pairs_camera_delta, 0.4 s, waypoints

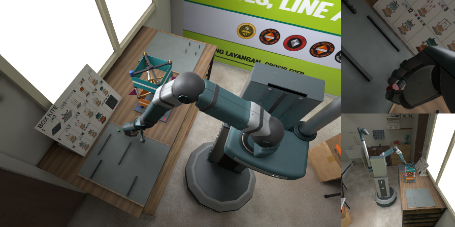R -211 117 1112, 3 48 88, -96 -22 15, 9, tips 15 36 124, 24 59 126, 7 60 125. Base. Camera 1076, -3 -48 -88

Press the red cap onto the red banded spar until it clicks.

position x=+50 y=-107 z=-97 rotation rx=+0.4 ry=+3.0 rz=+5.5 grip=-9 thumb thumb_x=+1 thumb_y=+10 thumb_z=-3 index index_x=-1 index_y=-7 index_z=-2 middle middle_x=+0 middle_y=-4 middle_z=-2 | base forward=+0 left=+0 turn_left=+0.0
